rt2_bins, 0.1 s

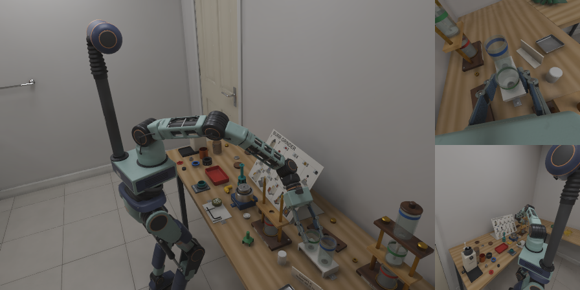R 324 -712 873, -27 -73 -63, -94 35 0, 55. Base. Camera -450 -1165 1737, 53 70 -47, 78 -62 -5

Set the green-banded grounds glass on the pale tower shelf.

0 128 128 128 128 128 128 174 128 128 128
